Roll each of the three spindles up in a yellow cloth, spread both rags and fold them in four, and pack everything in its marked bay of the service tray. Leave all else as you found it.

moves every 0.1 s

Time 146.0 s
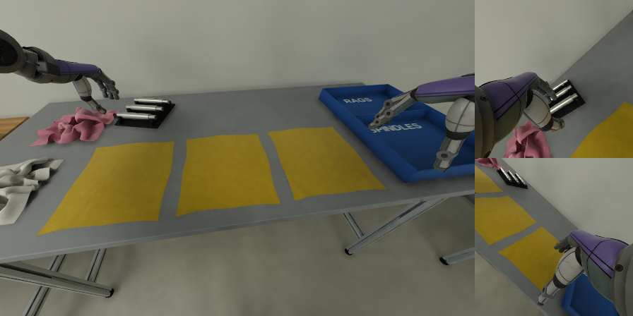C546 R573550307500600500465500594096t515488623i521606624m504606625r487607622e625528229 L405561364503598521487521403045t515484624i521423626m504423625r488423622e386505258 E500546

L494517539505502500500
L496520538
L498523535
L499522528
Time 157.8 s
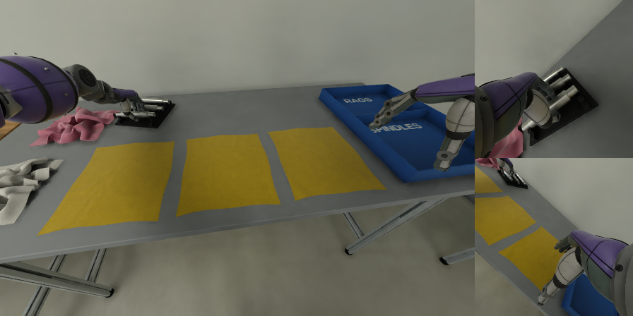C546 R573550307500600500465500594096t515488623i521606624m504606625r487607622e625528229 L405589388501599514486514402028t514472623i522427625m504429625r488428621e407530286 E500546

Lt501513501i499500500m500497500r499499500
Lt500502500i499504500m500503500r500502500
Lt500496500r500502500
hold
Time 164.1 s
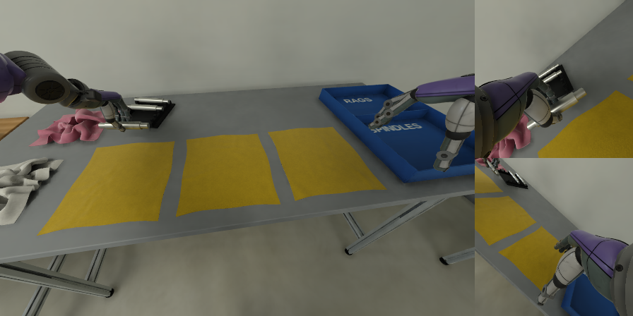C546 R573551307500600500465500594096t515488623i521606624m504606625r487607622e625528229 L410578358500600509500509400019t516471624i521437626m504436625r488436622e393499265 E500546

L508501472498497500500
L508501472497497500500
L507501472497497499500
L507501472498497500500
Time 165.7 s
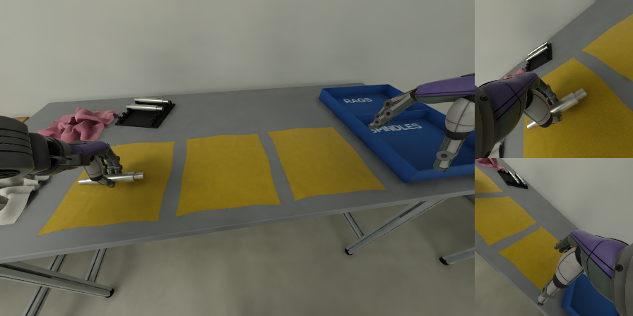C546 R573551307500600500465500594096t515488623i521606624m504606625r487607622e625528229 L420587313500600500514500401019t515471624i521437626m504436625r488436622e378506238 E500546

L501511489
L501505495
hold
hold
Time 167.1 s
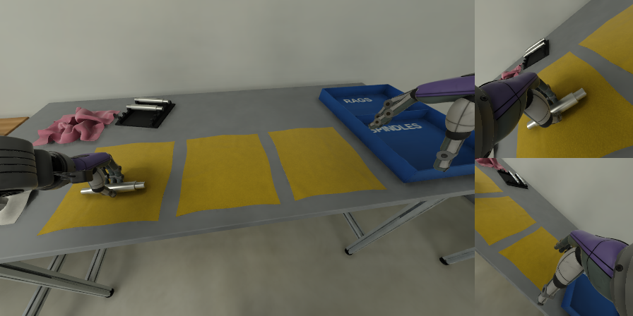C546 R573550307500600500465500594096t515488623i521606624m504606625r487607622e625528229 L420591311500600500514500401019t515471624i521437626m504436625r488436622e377509237 E500546

L500501500500500499500
hold
hold
Lt501479493i499513495m501505498r500503499
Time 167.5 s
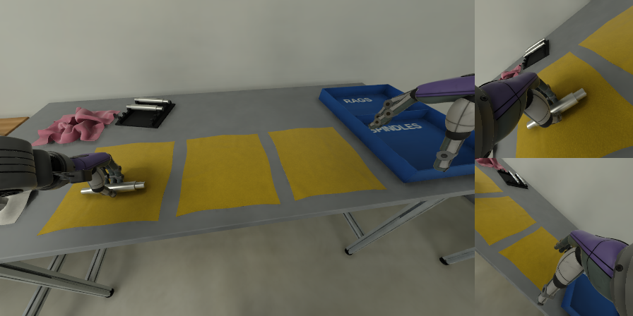C546 R573551307500600500465500594096t515488623i521606624m504606625r487607622e625528229 L420591311501600500514500401019t515471624i521437626m504436625r488436622e377510237 E500546

L500500500t500493498i499505498m500502499r500501500
Lt500501500i500499500m500499500r500499500
Lt500501500i500499500r500498500
Lt500501500i501498500m500498500r500497500
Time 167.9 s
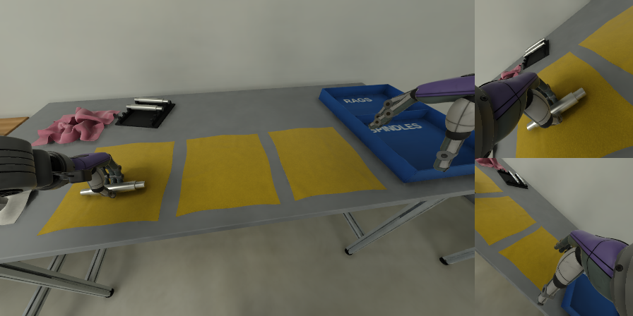C546 R573551307500600500465500594096t515488623i521606624m504606625r487607622e625528229 L420591311501600500514500401023t515474624i521436626m504435625r488435622e377510237 E500546

Lt500501500i500498500m500497500r500497500
Lt500505500i500493500m500494500r500495500
L500499500t500506500i500493500m500494500r500494500
Lt500504500i500495500
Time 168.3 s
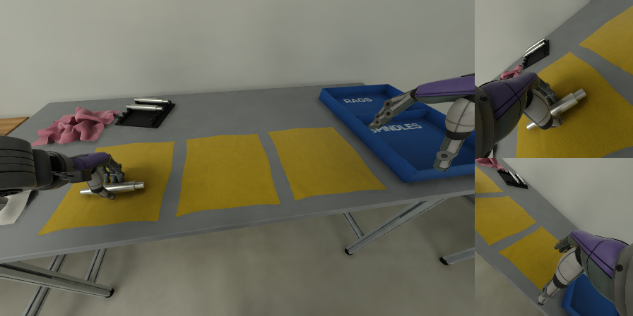C546 R573550307500600500465500594096t515488623i521606624m504606625r487607622e625528229 L420591311501600500514500401034t515479624i521429626m504429625r488429622e377510237 E500546

Lt500501500
hold
L500496500
L500490500
L500483500
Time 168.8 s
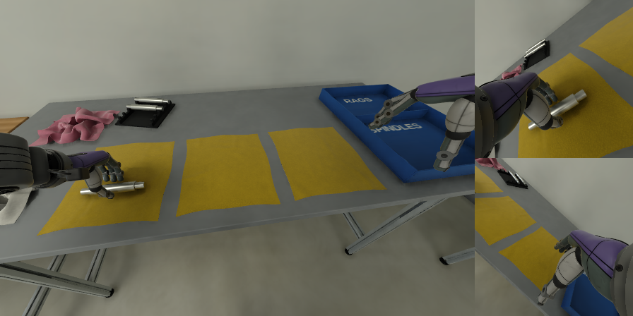C546 R573550307500600500465500594096t515488623i521606624m504606625r487607622e625528229 L420589311501600500514500401035t515479624i521428626m504428625r488427622e377508236 E500546

L500479500
L500477500
L500477500
L500477500e508479493
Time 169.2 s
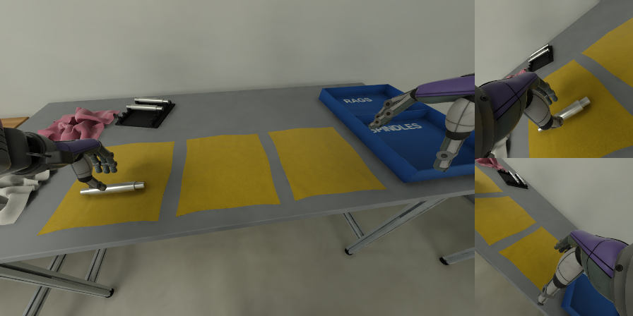C546 R573551307500600500465500594096t515488623i521606624m504606625r487607622e625528229 L420580311501600500514500401035t515479624i521428626m504428625r488427622e379502233 E500546

L500478500
L500482500
L500486500
L500493500
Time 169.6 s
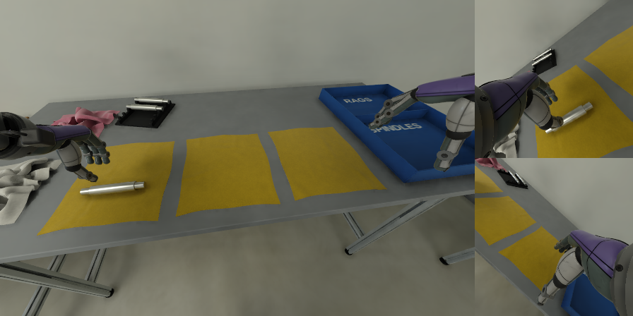C546 R573550307500600500465500594096t515488623i521606624m504606625r487607622e625528229 L420572311501600500514500401035t515479624i521428626m504428625r488427622e381495230 E500546

hold
hold
L500500500
B499502501
B497507502
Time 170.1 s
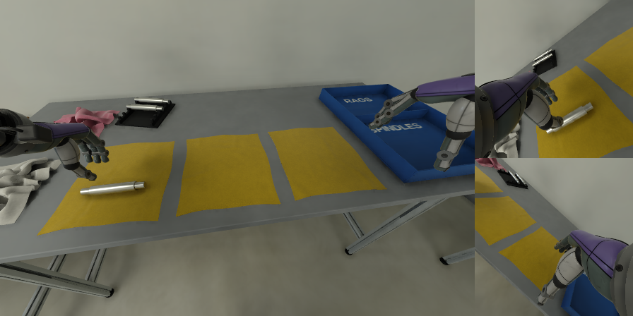C546 R573550307500600500465500594096t515488623i521606624m504606625r487607622e624528229 L420572311501600500514500401035t515479624i521428626m504428625r488427622e381495230 E500546

B494512504
B491517505
B489522507
B487526509
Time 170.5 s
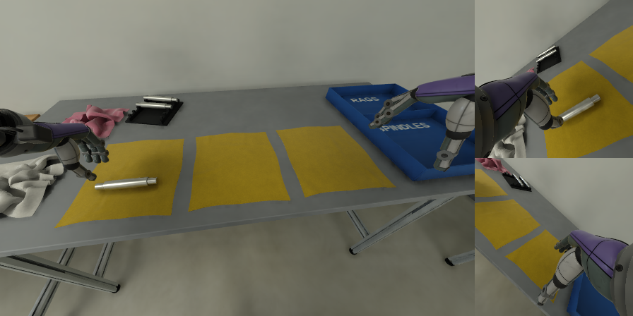C546 R573550307500600500465500594096t515488623i521606624m504606625r487607622e623528228 L420572311500600500514500401035t515479624i521428626m504428625r488427622e380495229 E500546

B485529510
B484532510
B483534511
B482536512
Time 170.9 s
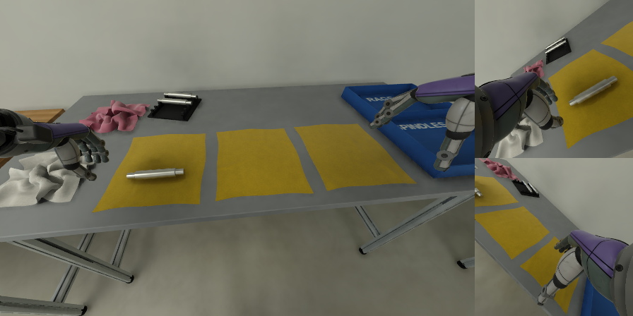C546 R573550307500600500465500594096t515488623i521606624m504606625r487607622e625528229 L420572311501600500514500401035t515479624i521428626m504428625r488427622e381495230 E500546

B481537513
B481538512
B481537512
B481536512
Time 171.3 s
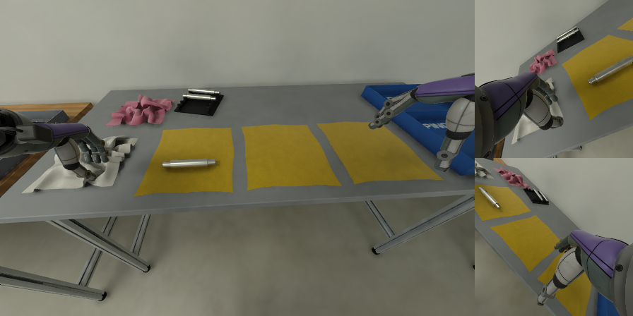C546 R573550307500600500465500594096t515488623i521606624m504606625r487607622e625528229 L420572311501600500514500401035t515479624i521428626m504428625r488427622e381495230 E500546

B482535512
B483534511
B485531510
B486527509
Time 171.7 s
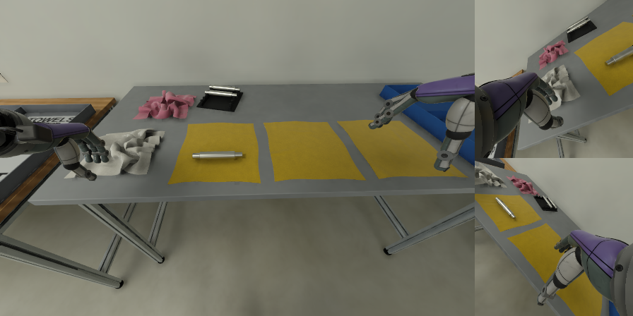C546 R573550307500600500465500594096t515488623i521606624m504606625r487607622e625528229 L420572311501600500514500401035t515479624i521428626m504428625r488427622e382495230 E500546

B488522508
B490519507
B493515505
B495510503
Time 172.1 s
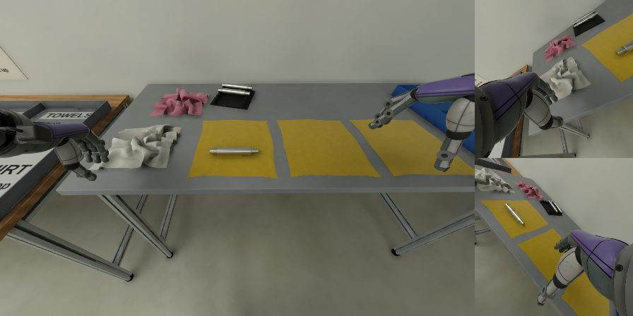C546 R573550307500600500465500594096t515488623i521606624m504606625r487607622e624528229 L420572311501600500514500401035t515479624i521428626m504428625r488427622e381495230 E500546

hold
hold
hold
hold
